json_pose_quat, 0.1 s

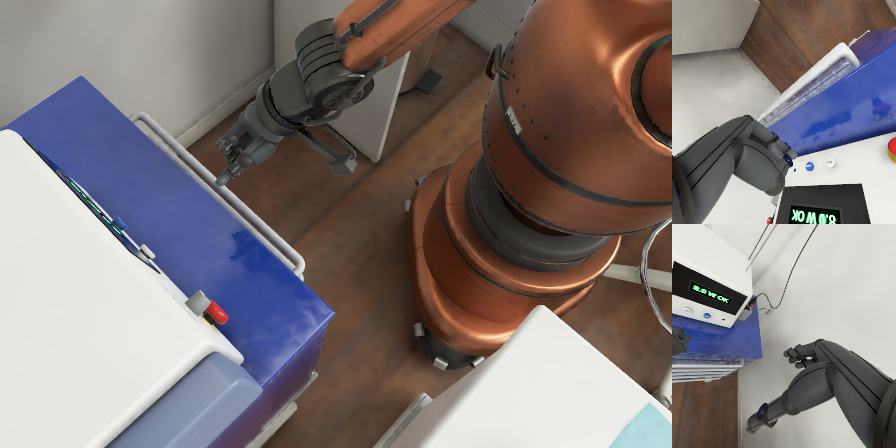R 582 26 1197, 0 0 -100, 100 0 0, 81, tips 13 -10 103, 18 89 104, 3 90 105, -11 90 102. L 616 219 992, 69 53 -49, -2 69 72, 0, tips 18 -37 68, 15 -40 104, 5 -37 62, -8 -34 55. Camera 546 593 1671, -9 -42 -90, -100 3 8
{"right": {"position": [0.582, 0.026, 1.197], "rotation": [0.000, -0.707, -0.707, 0.000], "gripper": 0.081, "thumb": [0.013, -0.010, 0.103], "index": [0.018, 0.089, 0.104], "middle": [0.003, 0.090, 0.105], "ring": [-0.011, 0.090, 0.102]}, "left": {"position": [0.616, 0.219, 0.992], "rotation": [0.345, 0.137, 0.853, 0.368], "gripper": 0.000, "thumb": [0.018, -0.037, 0.068], "index": [0.015, -0.040, 0.104], "middle": [0.005, -0.037, 0.062], "ring": [-0.008, -0.034, 0.055]}}

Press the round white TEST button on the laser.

{"done": true}
